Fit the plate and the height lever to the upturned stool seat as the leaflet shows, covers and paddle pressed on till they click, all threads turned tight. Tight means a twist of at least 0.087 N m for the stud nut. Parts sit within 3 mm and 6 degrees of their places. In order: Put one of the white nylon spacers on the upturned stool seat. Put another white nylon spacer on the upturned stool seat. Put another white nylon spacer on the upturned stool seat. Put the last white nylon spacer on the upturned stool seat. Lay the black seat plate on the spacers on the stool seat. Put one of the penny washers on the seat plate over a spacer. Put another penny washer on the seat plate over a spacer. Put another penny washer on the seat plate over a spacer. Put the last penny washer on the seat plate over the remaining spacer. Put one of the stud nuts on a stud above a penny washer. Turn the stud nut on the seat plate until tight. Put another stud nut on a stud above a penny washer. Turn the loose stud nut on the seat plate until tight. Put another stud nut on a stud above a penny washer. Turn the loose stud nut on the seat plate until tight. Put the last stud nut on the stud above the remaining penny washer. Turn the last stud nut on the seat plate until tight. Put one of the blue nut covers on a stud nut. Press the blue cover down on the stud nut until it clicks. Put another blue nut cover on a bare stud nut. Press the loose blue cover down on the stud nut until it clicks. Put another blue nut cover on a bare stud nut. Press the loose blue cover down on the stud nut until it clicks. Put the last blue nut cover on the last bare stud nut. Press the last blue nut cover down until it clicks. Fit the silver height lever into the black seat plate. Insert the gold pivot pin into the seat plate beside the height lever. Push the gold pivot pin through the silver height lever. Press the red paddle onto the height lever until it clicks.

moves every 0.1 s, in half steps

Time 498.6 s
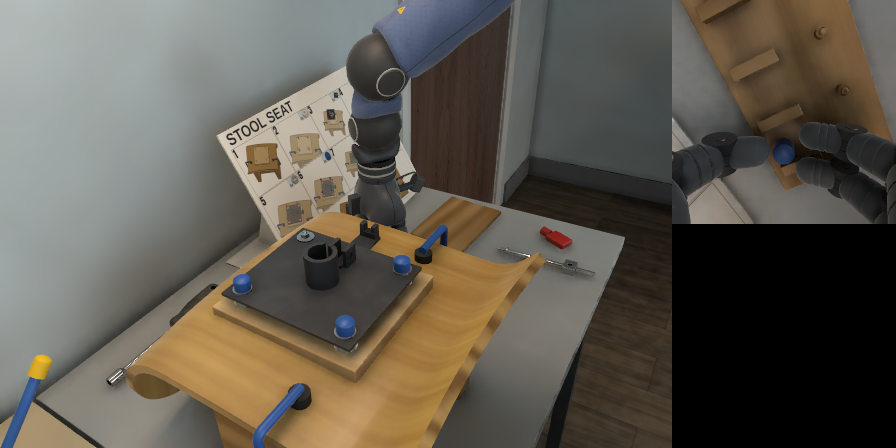C533 R510653450500600500539500408018t500479658i515520660m485520660e598500448

Rt500505500i500495500m500495500
Rt500503500i500495500m500495500
Rt500503500i500495500m500495500
Rt500499500i500495500m500498500
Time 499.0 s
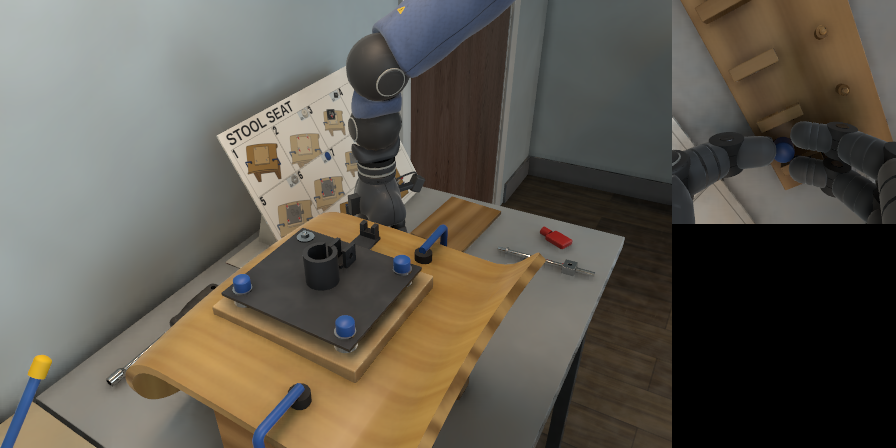C533 R510653450500600500539500408010t500482659i515514660m485515661e598500448

Ri500495500m500500499
Ri500495500
Rt500499500i500495500m500501500
Rt500502499i500500499m500498499
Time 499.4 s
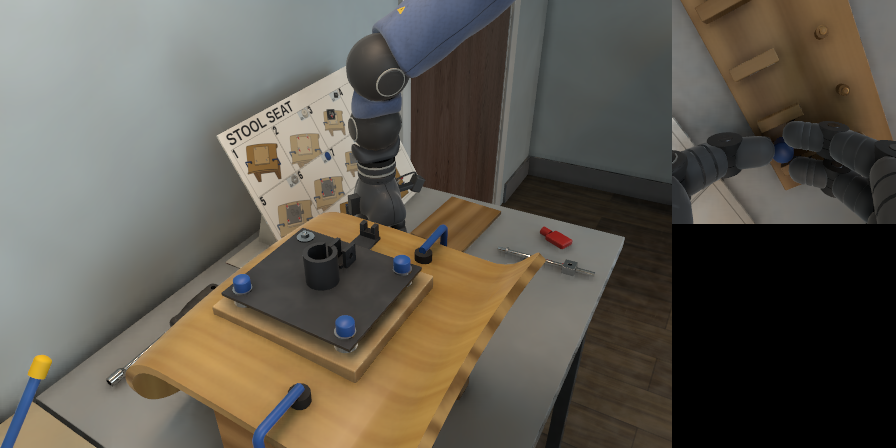C533 R510653450500600500539500408008t500481659i515508660m485515660e598500448

Rt500504500i500498500m500497500
Rt500506500m500495500
Rt500502499i500499500m500499499
Rt500502498i500499499m500497498
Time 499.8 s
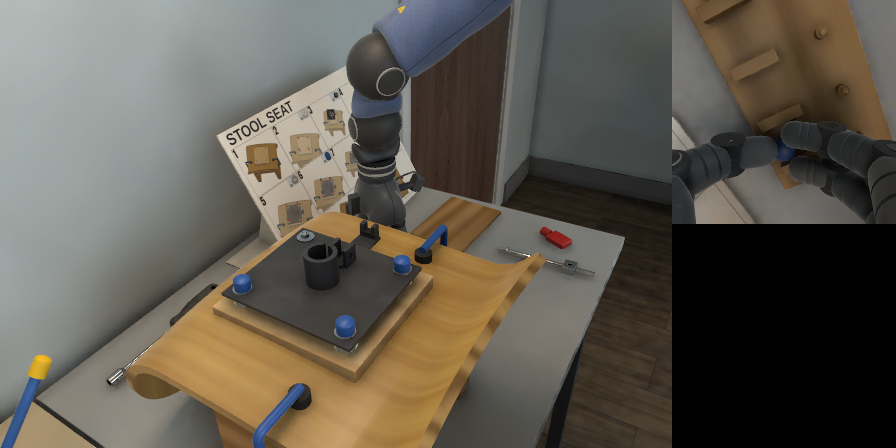C533 R510653450500600500539500408005t500483659i515507660m485515661e598500448

Rt500503497i500498499m500496497
Ri500498499
R501490498t500505498i500497499m500494498
R501478498
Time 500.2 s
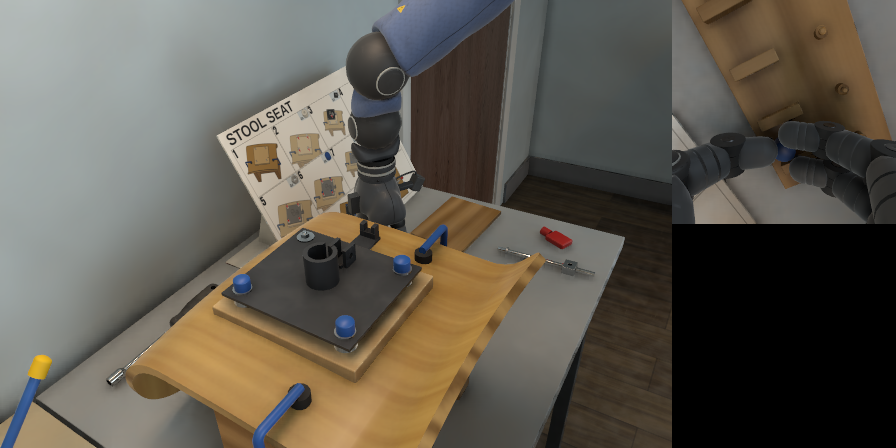C533 R510652450500600500539500408004t500484658i515505659m485516661e599500448

R503460499500504500500m500494497
R503444499500508500500m500493496
R502428497500514500500
R501416498500520500500
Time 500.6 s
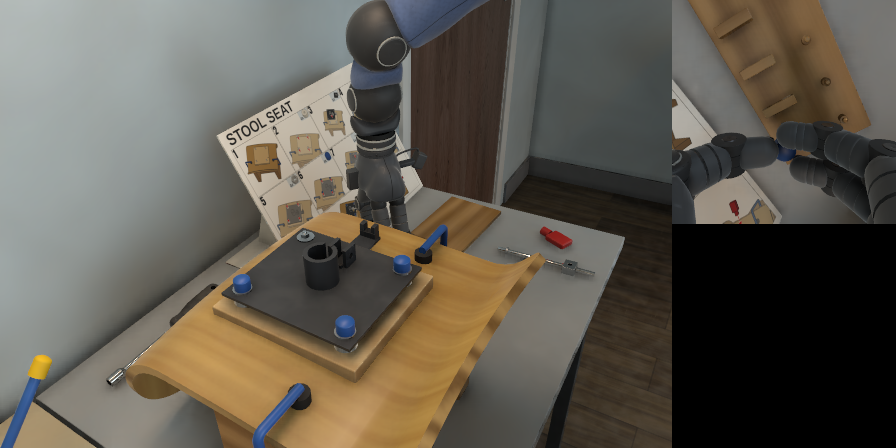C533 R510640450500600500531500405003t500484659i515504658m485516661e602494446

R501404498500522500500
R503398499500524500500
R500394496500524500500
R498394492498524499500
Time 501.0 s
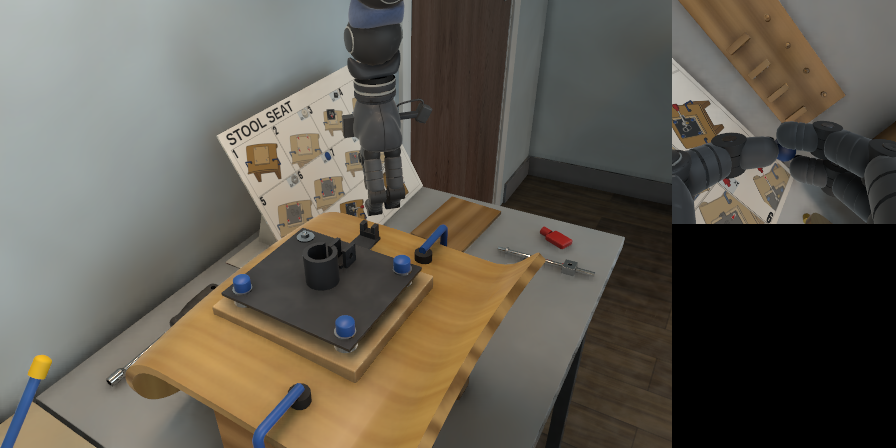C533 R510618450499600500514500401003t500484659i515504658m485516661e610485443

R493398484498526499500
R485404470500526500500
R474412453501524498500
R465428436499524497500
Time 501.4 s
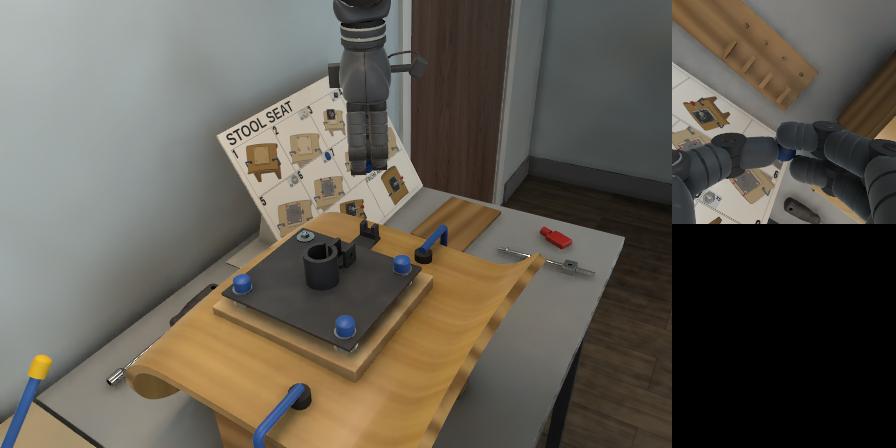C533 R505598442500600500495500400003t500484659i515504658m485516661e612478439

R456448424498526499500
R454468416500524500500
R451482412500524500500
R449492408498526499500
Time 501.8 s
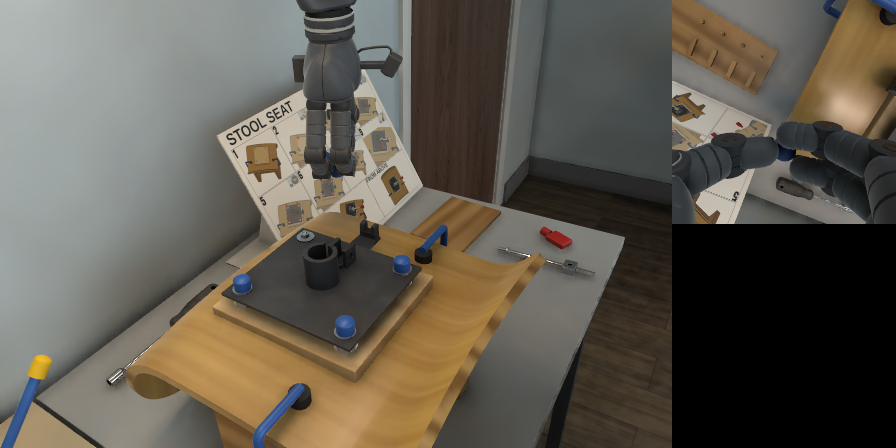C533 R494592425500600501476501403003t500484659i515504658m485516661e602479438

R449498408498526499500
R451498412499524502500
R457498418499522502500e439502486
R463498428499518502500e445466464
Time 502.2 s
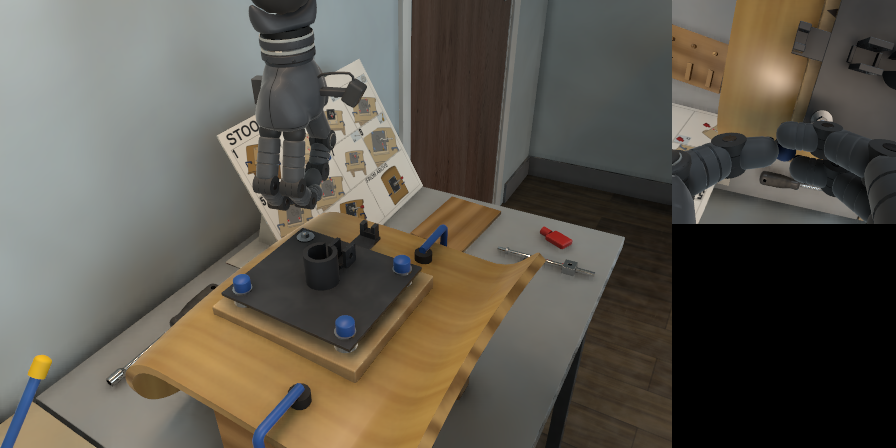C533 R484593407501600500459501409003t500484659i515504658m485516661e588481437

R473502443499514502500e455450454
R483512461499508502500e467470469
R492514482497504501500e482498492
R498508496
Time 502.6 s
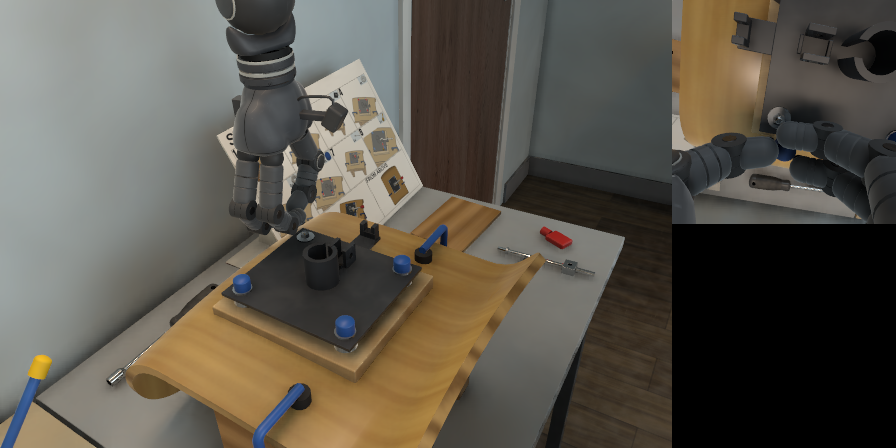C533 R480595400501600500454501411003t500484659i515504658m485516661e580474430

hold
Rt500503499m500492495
hold
hold
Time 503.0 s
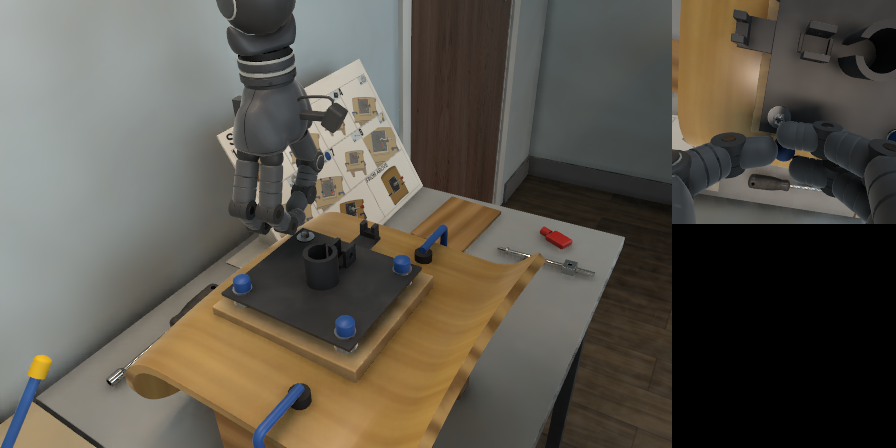C533 R480595400501600500454500411004t500483659i515504658m485515660e580474430

hold
R516500496
R527500493
R529500494t500505498i500499500m500493497
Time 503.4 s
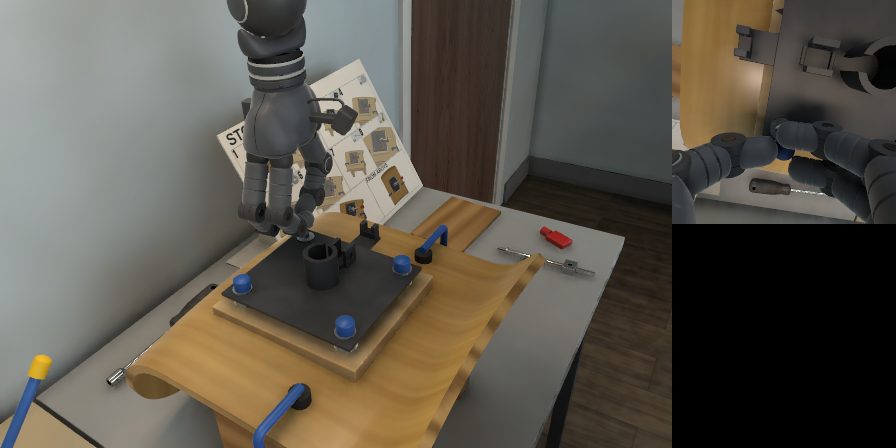C533 R483596399500600500454500411003t500483660i515504658m485515660e583474431

R522498494
R512500495
R506502497
R504504498
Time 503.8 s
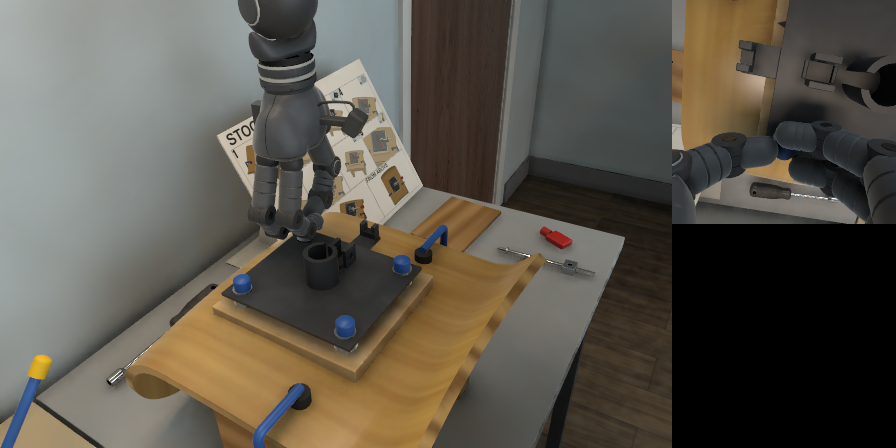C533 R485597398500600500454500411003t500484660i515503658m485515660e584475432

R503504499
R503502499
R503504499
hold
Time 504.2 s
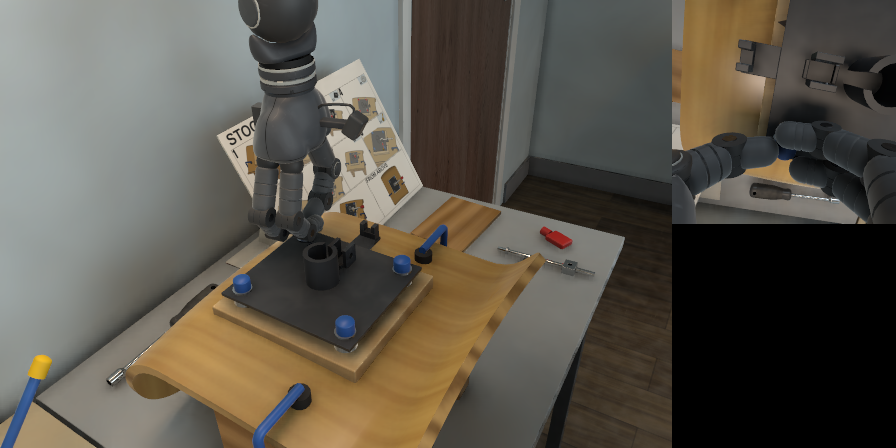C533 R485597399500600500454500411002t500485659i515503658m485515660e584475432

hold
hold
R498492499
R491484499
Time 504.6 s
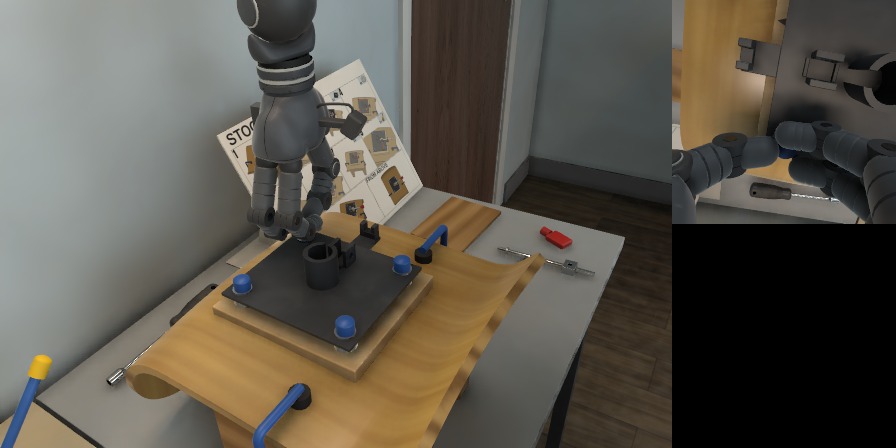C533 R485597399500600500454500411002t500484659i515503658m485515660e584475432

R480484502
R472488505t500505497i500499500m500495498
R480494502t500504497i500500501m500497499
hold
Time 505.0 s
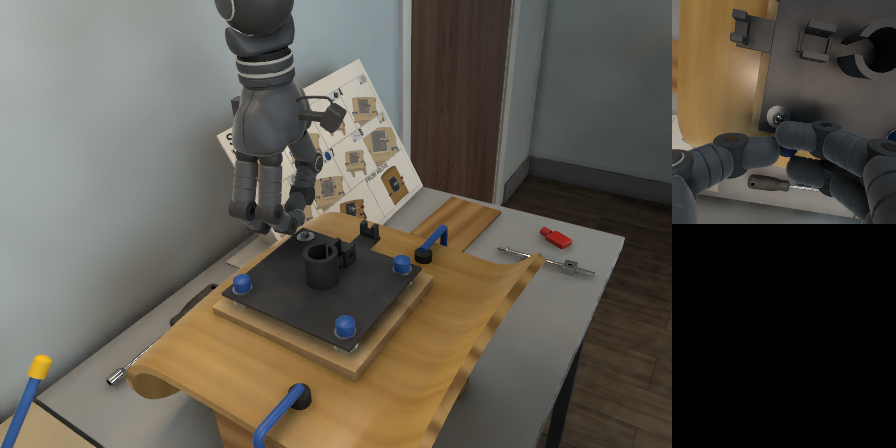C533 R480595400501600499454500411000t500485659i515503659m485513660e580474430

Rt500503498
Ri500499499m500496498
hold
hold
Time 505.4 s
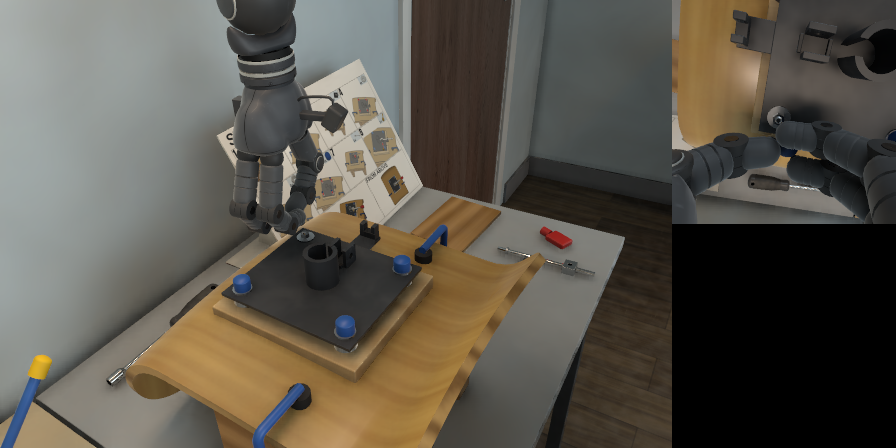C533 R480595400501600499454500411000t500485659i515503659m485513661e580475430

R502490489
R503482479
R503484463
R502494453
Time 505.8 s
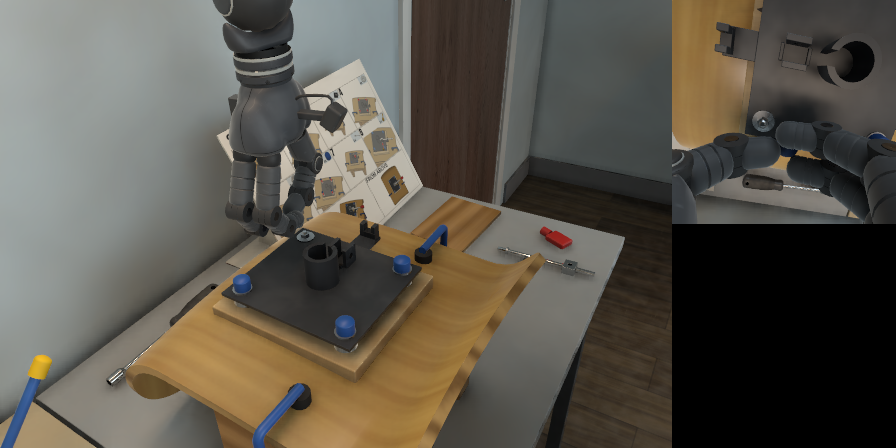C533 R480593394500600500454500411000t500485659i515503659m485513661e580473429

R503510455
R503520467
R501522482
R504520493
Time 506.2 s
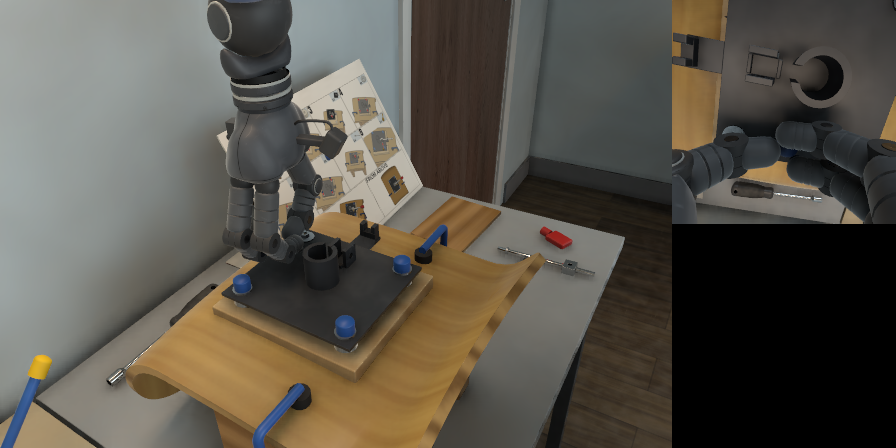C533 R480598388501600500454500411000t500485659i515503659m485513661e576475429

R504510498
R503500499
hold
hold
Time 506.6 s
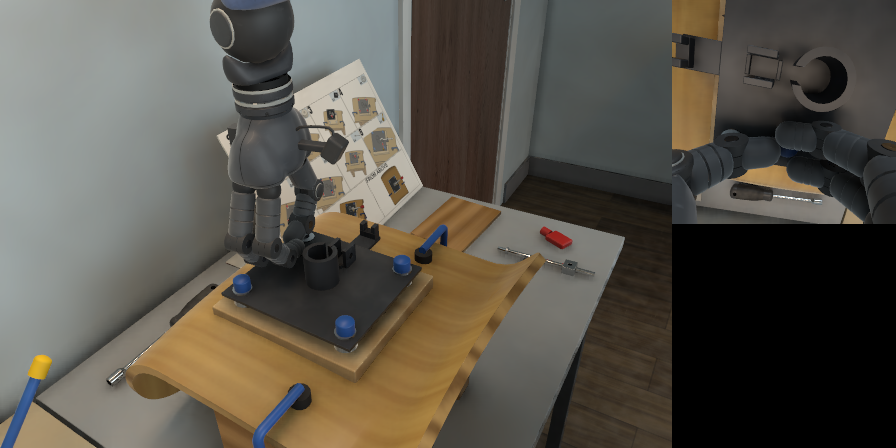C533 R480599388501600499454500411000t500486659i515503658m485513660e575476429

hold
hold
Rt500502499
Rt500501500m500499500
Rt500499500i500501500m500501500
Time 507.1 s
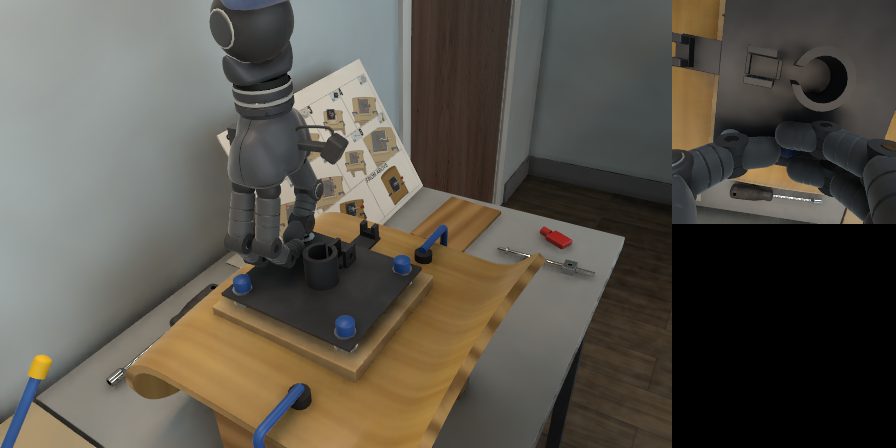C533 R480599388501600499454500411000t500486659i515503658m485513661e575476429

Rt500498500i500503500m500502500
Rt500496500i500504500m500504500
Rt500495500i500505501m500505500
Rt500492500i500519502m500511500
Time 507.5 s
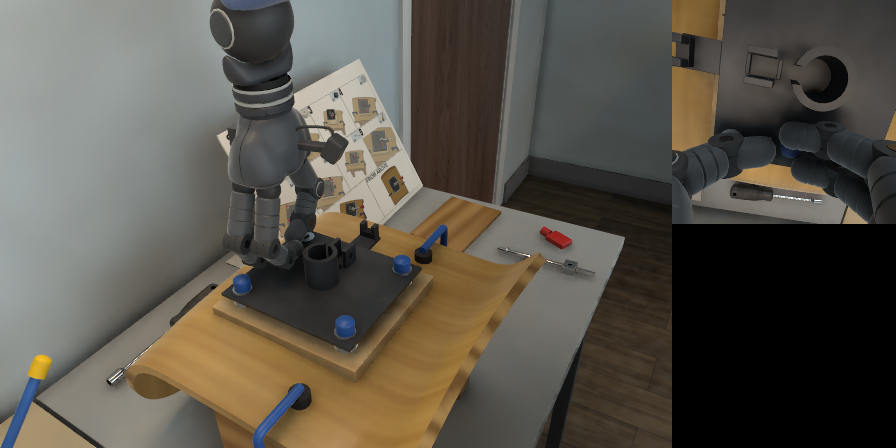C533 R480599388501600499454500411007t500482659i515506658m485517660e575476429

Rt500494500i500521502m500511500
Rt500497500i500521501m500509499
Ri500516502
R502494497i500512503
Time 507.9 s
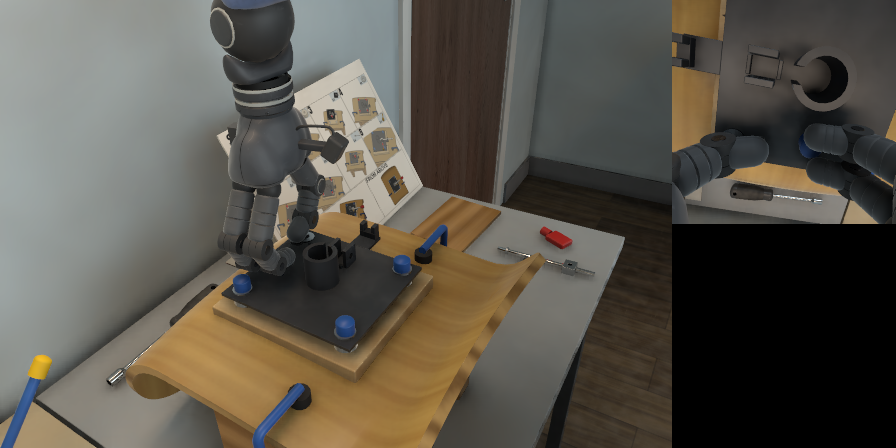C533 R480598388500600499454500411029t500476659i515525657m485530661e575476429

R503480499m500498499
R502466501502496501500i500506504m500496498
R503464502502474501500i500503504m500494498e508474486
R503470502500450500500i500500504m500493498e505470482
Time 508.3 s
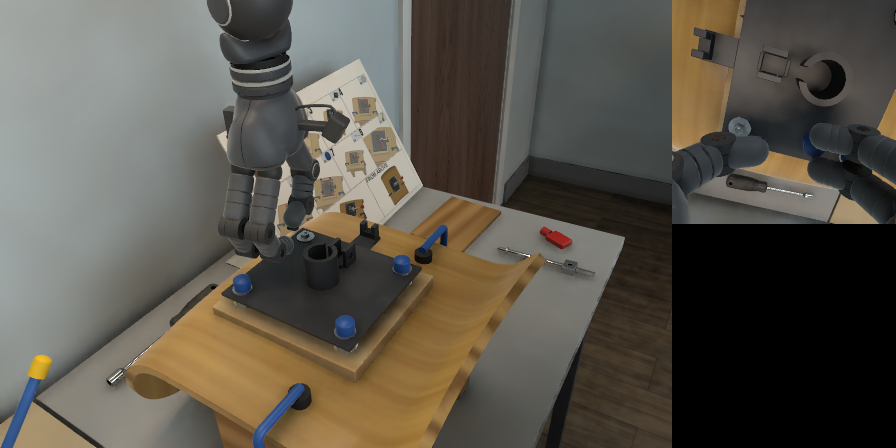C533 R480593389500600500466500406030t500476659i515528659m485530661e577472427

R502472504500438500500i500499504m500492497
R502474504500436500500i500499503m500492497
R501474505500436500500i500500503m500492496
R502474508498438499500i500501503
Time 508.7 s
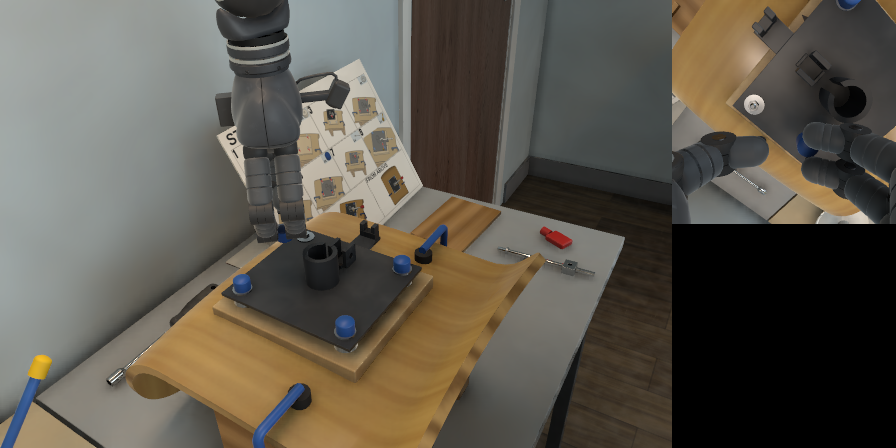C533 R480588390500600500514500401025t500477659i515523660m485525661e579466423

R502476508498438499500i500501503m500494496
R502476508500438500500
R504476509500436500500e508474477
R504476509499436502500e508474477
